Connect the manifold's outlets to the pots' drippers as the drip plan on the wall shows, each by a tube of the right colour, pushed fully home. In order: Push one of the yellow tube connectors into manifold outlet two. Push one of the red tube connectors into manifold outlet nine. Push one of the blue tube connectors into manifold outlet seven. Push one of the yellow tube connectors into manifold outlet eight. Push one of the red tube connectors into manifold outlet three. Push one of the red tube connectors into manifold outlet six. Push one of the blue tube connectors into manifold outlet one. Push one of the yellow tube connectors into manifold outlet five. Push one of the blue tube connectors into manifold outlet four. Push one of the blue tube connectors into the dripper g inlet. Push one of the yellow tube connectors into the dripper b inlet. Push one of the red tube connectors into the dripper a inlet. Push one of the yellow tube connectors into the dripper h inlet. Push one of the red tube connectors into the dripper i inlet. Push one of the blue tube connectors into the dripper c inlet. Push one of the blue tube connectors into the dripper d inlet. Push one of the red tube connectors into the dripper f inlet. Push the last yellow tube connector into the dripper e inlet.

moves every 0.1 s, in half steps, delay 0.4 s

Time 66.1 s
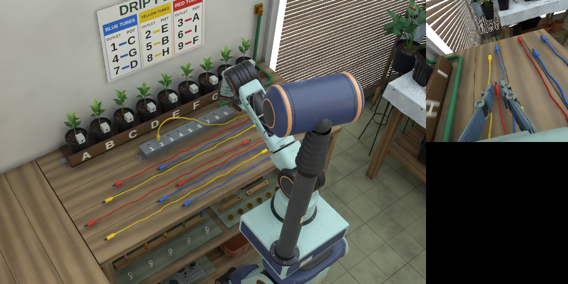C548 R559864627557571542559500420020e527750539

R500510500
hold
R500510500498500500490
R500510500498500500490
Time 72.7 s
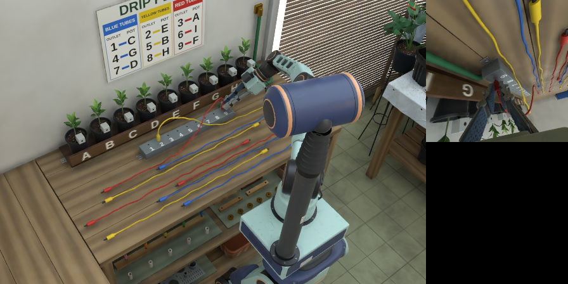C548 R523857626429568481525499403012e587776560

R506516501
R506512501
R504506500
R502502500
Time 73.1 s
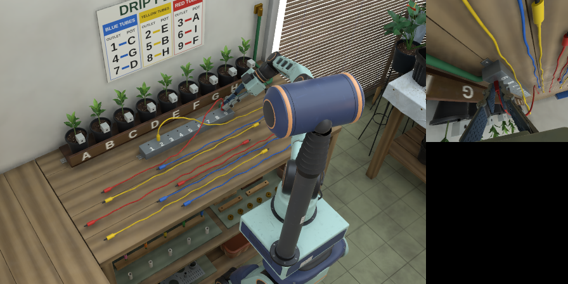C548 R523858626429568481525499403012e587777560

R502496500
R502496500
R502496500
hold
hold
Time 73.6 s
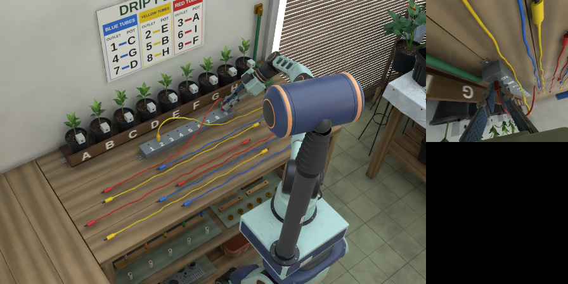C548 R523858626430569481525498403012e587776560

R502496500500500500513
hold
hold
hold
hold
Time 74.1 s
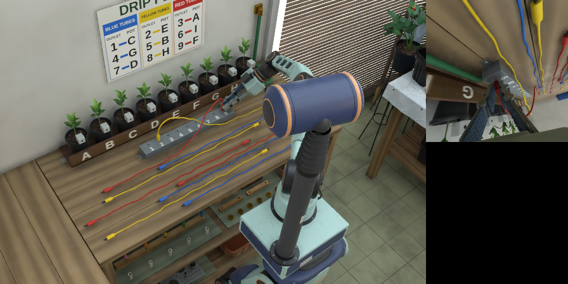C548 R523858626431569481525498403012e587775559

hold
R502498500
R508492503
R521480506502500496500
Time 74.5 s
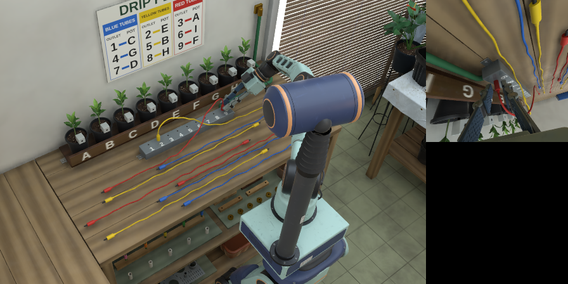C548 R523857626430569481525498403026e587775559

R531468509505498491500
R539460510508496483500
R545458512512494475500
R552464515513492471500
R558480516515492468500
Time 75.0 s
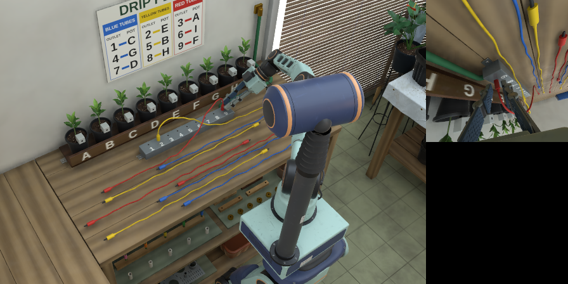C548 R526854627432571482525499403026e588772559

R564496518515492468500
R570500519517492466500
R570504521517494466500
R570504521515494466500
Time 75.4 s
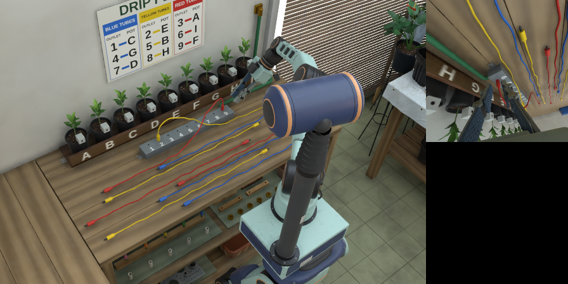C548 R536846630447584486529503404026e585761556

R572506521515492466500
R570504521517492468500
R570504519517492468500
R572504521517492466500
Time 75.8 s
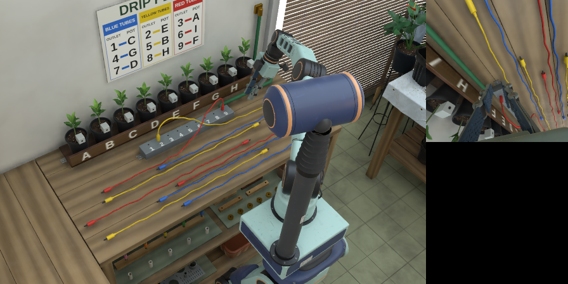C548 R549847633467594493535506406026e583755554

R572506521517494464500
R570504521517494466500
R570502519517492468500
R572502521517492466500
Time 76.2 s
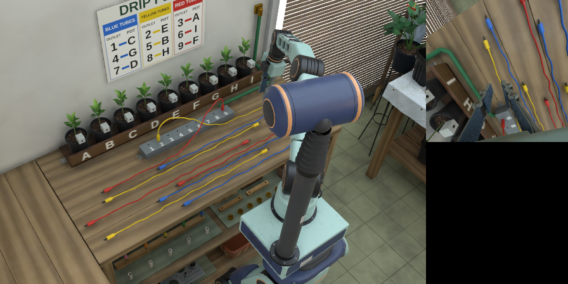C548 R567848638493600505543508410026e580749552

R568504521517494466500
R566504522517494466500
R562510518517492466500
R550518513517492466500
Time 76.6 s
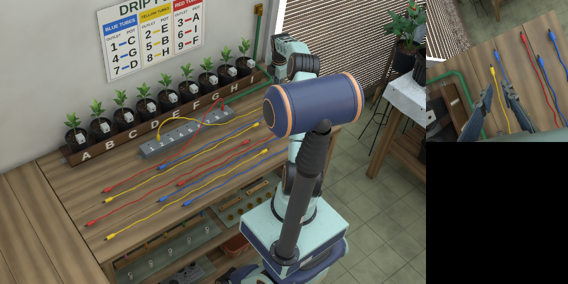C548 R583849643517597518549507413026e575745550

R531530509517494466500
R513538505515494468500
R502540500513494473500
R500534500510496481500
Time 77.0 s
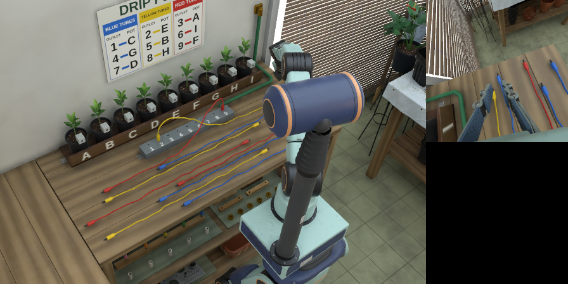C548 R597851647539587530555505417026e567745550

R500524500507498489500
R500516500
R498508498500500498500
hold
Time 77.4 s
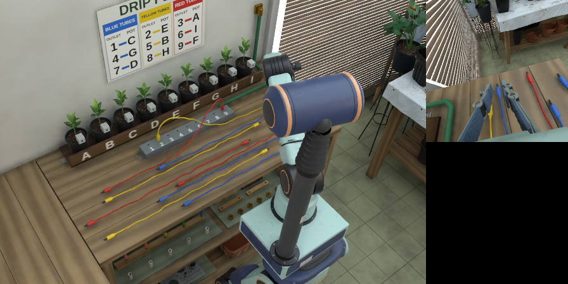C548 R600857648553575540559501419026e554751551

hold
hold
R498508500500502500500
R494516503500504500500
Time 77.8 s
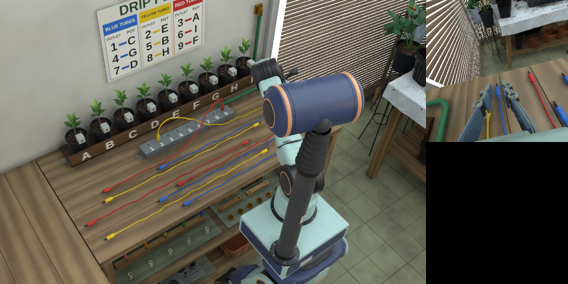C548 R600861648556571543560500420026e549755552

R492526503500504500500
R492532501500504500500
R494530501
R498524500
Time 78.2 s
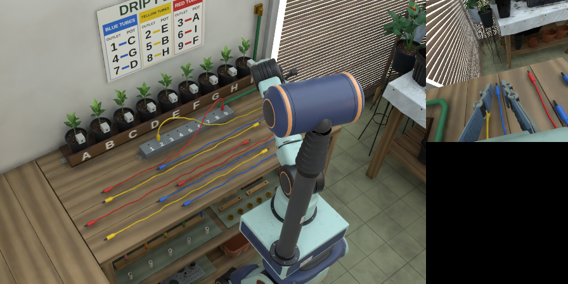C548 R599862648557571542559500419026e548757552

R500514500
hold
R500506500500500500490
R500506500500500500490
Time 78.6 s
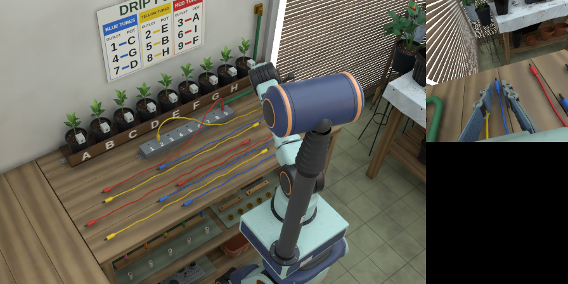C548 R598869648558571540557500418026e547762554

R500506500500500500490
R502504500500500500480
hold
hold
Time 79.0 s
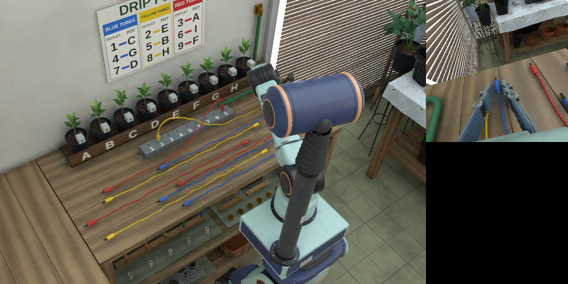C548 R598869648558570541557500418020e547762554

hold
hold
hold
hold
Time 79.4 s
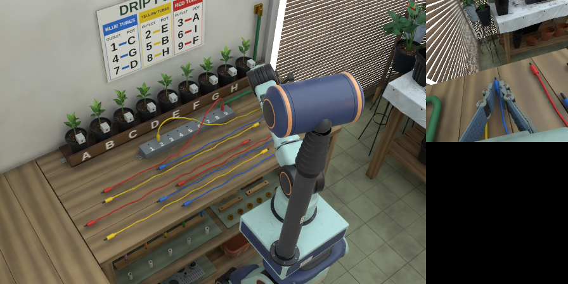C548 R598869648558570541557500418013e547763554

R500496500
R498486498
R489466491
R476454482
R455458468
R435468454
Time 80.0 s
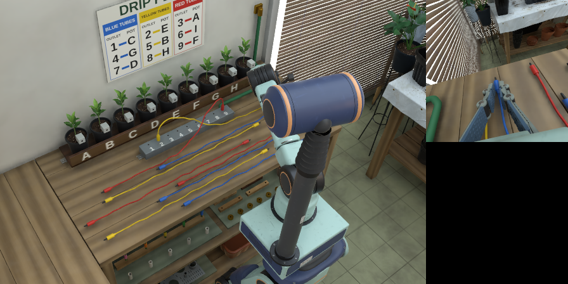C548 R598869648558570541557500418012e547762554

R420482444
R414494438
R411500436
R409498435
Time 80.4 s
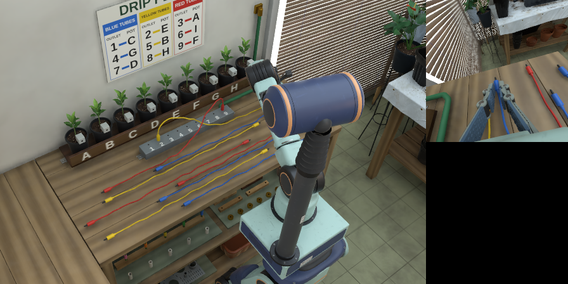C548 R591860643557571541558501418012e540752547

R411498436
R411498436
R409500437
R409500435
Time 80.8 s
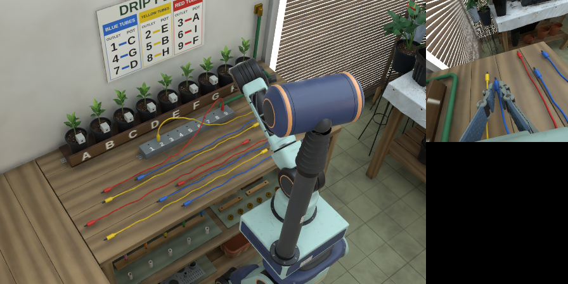C548 R575858632558570542558501418012e530748540

R412498438
R416498440
R424492445498502504500
R435484454495504511500e497474470
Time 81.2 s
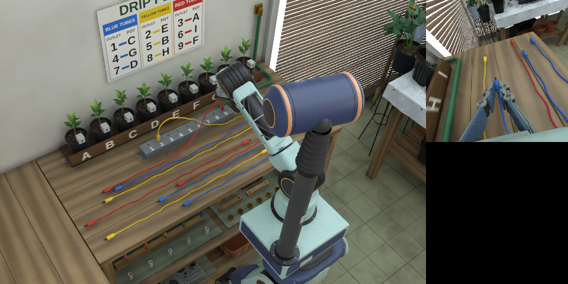C548 R553858616558570541558501418012e518743527

R457470468492506519500e529454487
R476460482489508527500e558438500
R491452493485508534500
R492448497485510536500
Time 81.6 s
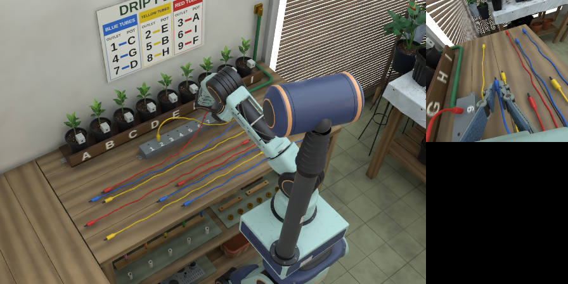C548 R535856603557572541557501418012e513740519

R488450501487510535500
R484454504487510535500
R475460511485510536500
R466466517485508536500
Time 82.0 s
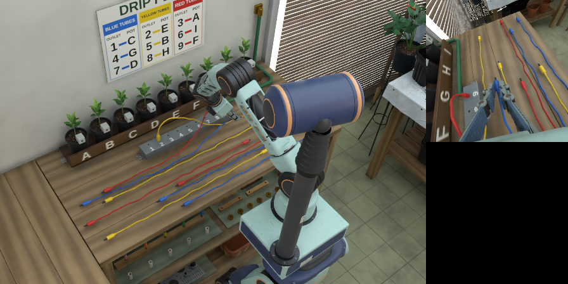C548 R530847599543585531552506415012e528726519

R460470522485508536500
R458472522487510535500
R458474522488510537500
R460478520488510537500
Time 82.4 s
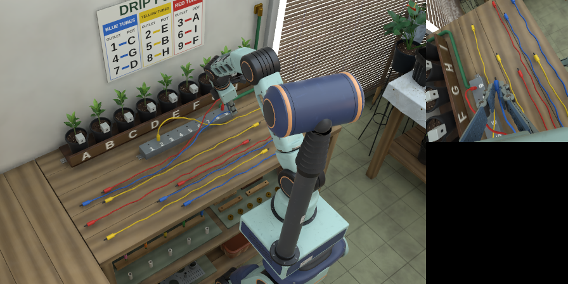C548 R526839600524595522544509411012e539721520

R468490517487510535500
R473506515487510535500
R479520514488508537500
R485528512487508535500
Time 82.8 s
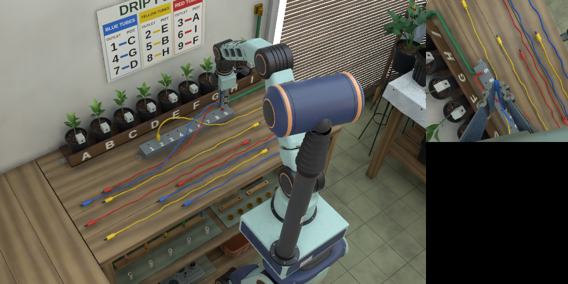C548 R517833604500599511536510407012e549721526

R487532511487510535500
R485532512487510535500
R487532509487510535500
R487532509487510535500
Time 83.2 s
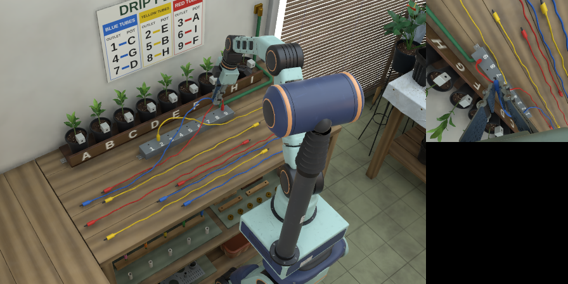C548 R510834607471596502525509404012e561726536

R487532509487510535500
R487532511489508533500
R491534509492506525500
R494532505496506517500
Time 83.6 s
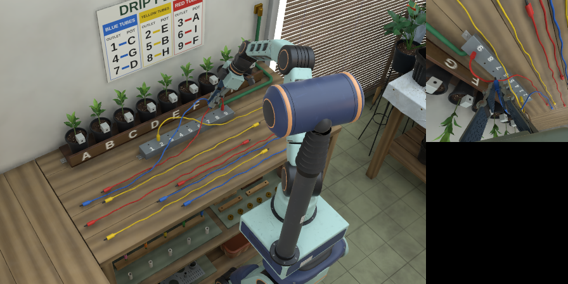C548 R506840610447585496516505402012e572736544

R496528500497504508500
R500522498
R500516500
hold
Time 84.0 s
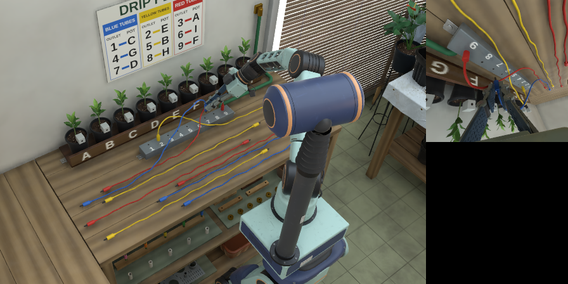C548 R504847612431572493511501401012e581747551

R500502500
hold
hold
R500504500
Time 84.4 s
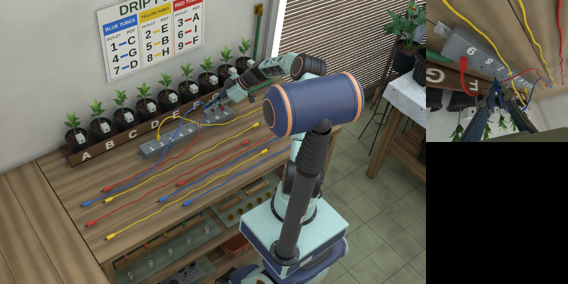C548 R504851612429570493509500400012e582749552

R502508500
R502514502498500500500
R500518502
R500522500
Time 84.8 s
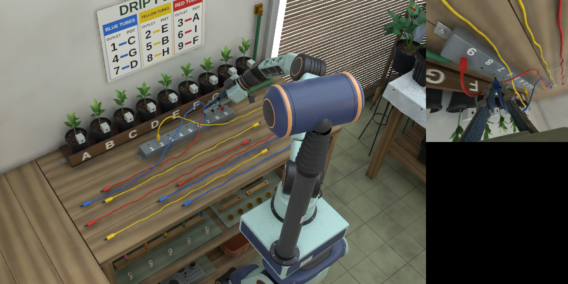C548 R504851612429570493509500400012e582749552

R500524500
R500524500
R502528500
R502526500
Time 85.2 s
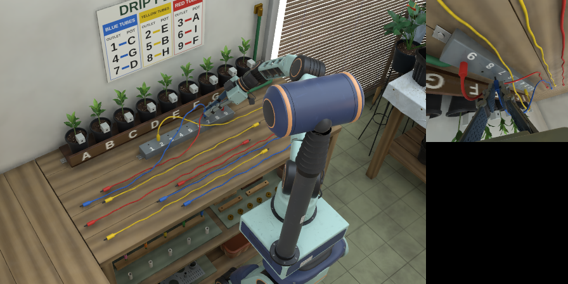C548 R504855612429570493509499400012e582752553

R502526500
R504518500e484500502
Re486500501
R504514500499500494500
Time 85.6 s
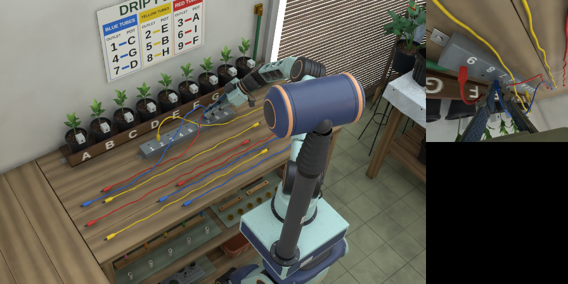C548 R504857612428569493509500400012e582754554

R502510500
R502504500
R500498500
hold
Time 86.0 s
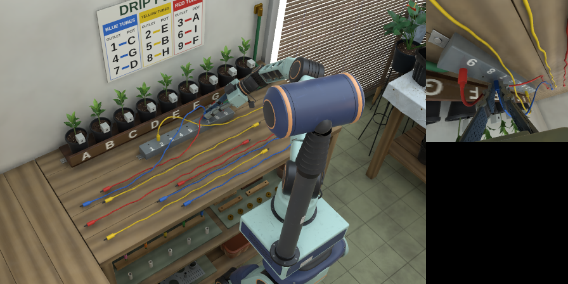C548 R504857612428569493510500400012e581754554

hold
R500498500500500500513
hold
hold
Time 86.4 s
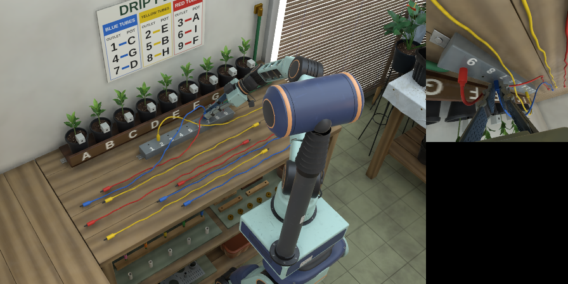C548 R504857612429570493509499400012e580753554

hold
R504498500
R510492501
R518482502502500496500
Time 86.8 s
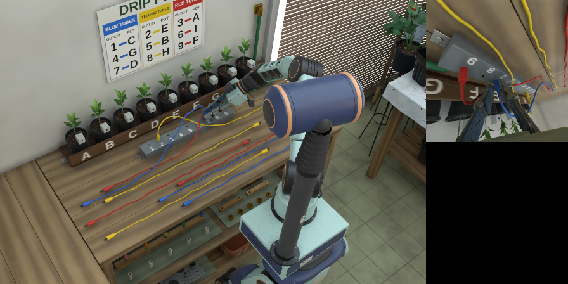C548 R504857612429570493509499400026e580753554

R526472503503498492500
R532466503506494483500
R532464503510492475500
R532466501511490469500
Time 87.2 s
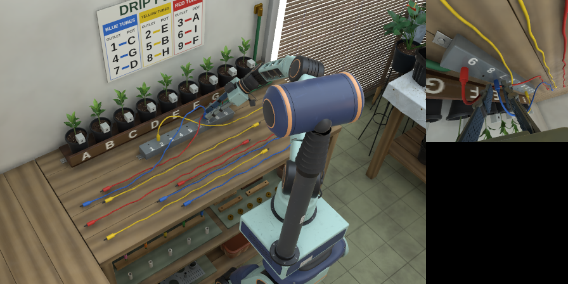C548 R505856612429570493509499400026e581752554

R534474501513490467500
R540484500513490465500
R544494496513490465500
R546502493513490465500
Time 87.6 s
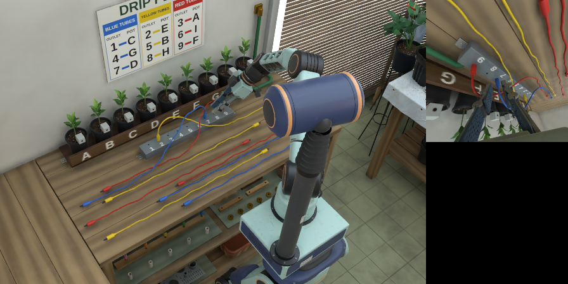C548 R512849613440580494514504401026e578743549

R550506493515490464500
R548508493513490465500
R548506493513490465500
R548508493513490465500
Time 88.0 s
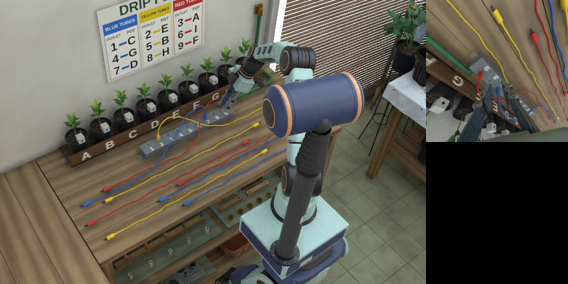C548 R522846612466594500524509403026e567732541

R549506491513490467500
R549508491513490465500
R550506493515490464500
R548508493515490464500
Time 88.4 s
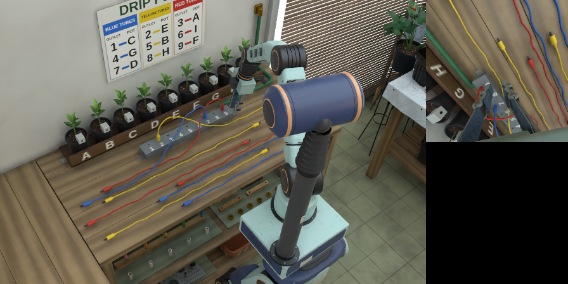C548 R533848610490599508534511406026e559727536

R547506491515490464500
R542508494513492465500
R536514494513492465500
R526522495513490465500
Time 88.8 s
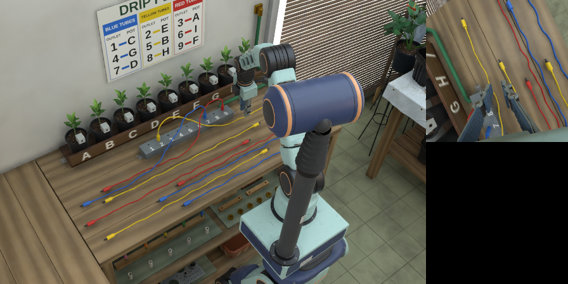C548 R544849609514597518543511410026e549725530

R512526499515490464500
R504528500515490464500
R502532500513490467500
R502530500511492471500
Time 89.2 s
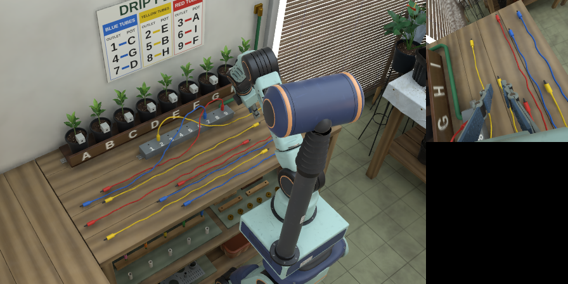C548 R551851608534590528551508414026e538726527

R500526500510494479500
R500518500507496487500
R502512500
R500508500
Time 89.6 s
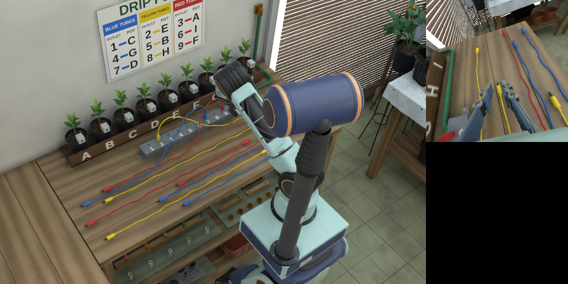C548 R553858608553575540559501419026e514741521

hold
hold
hold
R498506500498502500500
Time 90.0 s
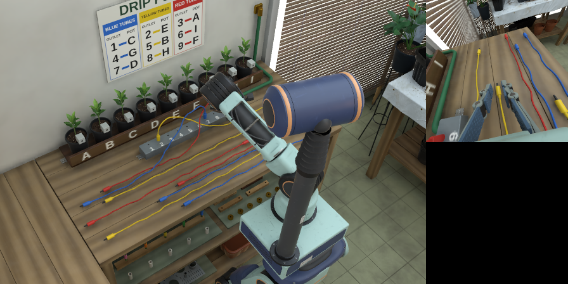C548 R553861608557570543560501420026e509746519

R496516500498504500500
R496526502
R496532502500502500500
R498530500500502500500
R498522500
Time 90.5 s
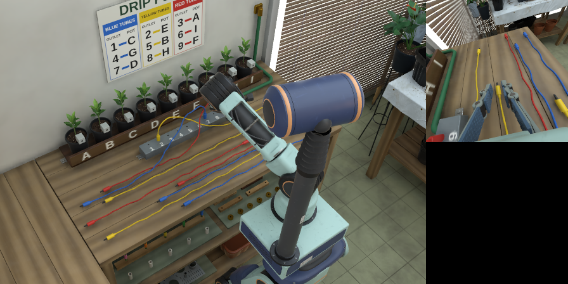C548 R552862608557571542559500419026e509747520

R500512500
R500506500
R500506500500500500475
hold
